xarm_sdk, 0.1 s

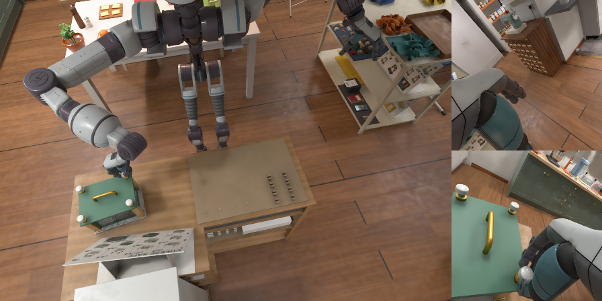R 610 -376 187, 0 0 -100, -28 -96 0, 19, tips 21 36 153, 33 76 154, 9 75 154. L 267 739 409, 0 1 -100, -38 -92 -1, 119, tips 22 14 152, 30 -130 154, 6 -130 154. Base. Camera 1173 57 1210, -52 3 -86, 12 99 -4
right.set_servo_cartesian([609.6, -376.3, 186.6, -179.8, 0.1, -16.4])
right.set_gripper_position(133)
right.move_thumb(21.0, 36.5, 153.3)
right.move_index(33.4, 76.4, 154.4)
right.move_middle(8.8, 74.7, 154.1)
left.set_servo_cartesian([266.6, 738.9, 409.4, -179.5, 0.4, -22.3])
left.set_gripper_position(850)
left.move_thumb(21.5, 13.6, 151.9)
left.move_index(29.9, -129.6, 153.6)
left.move_middle(5.8, -130.1, 154.5)
base.move(0.0, 0.0, 0.0)

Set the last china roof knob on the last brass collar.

right.set_servo_cartesian([609.6, -376.3, 186.6, -179.8, 0.1, -13.9])
right.set_gripper_position(136)
right.move_thumb(20.0, 36.7, 153.2)
right.move_index(33.3, 77.3, 154.3)
right.move_middle(8.8, 75.5, 154.0)
left.set_servo_cartesian([267.1, 739.4, 409.4, -179.5, 0.4, -22.3])
